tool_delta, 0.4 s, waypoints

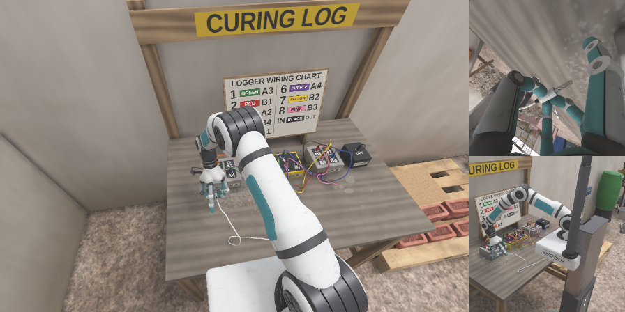R -76 863 489, 15 85 -51, 97 -2 25, 11, tips 0 -13 131, 89 -29 145, 7 12 131, -8 12 131, -90 -30 145. Base. Camera 976, 0 76 64, 100 0 0

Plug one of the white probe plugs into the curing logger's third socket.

R551502502501499497489t500504497i500500500m498496497r502496497l500500500 B500500500
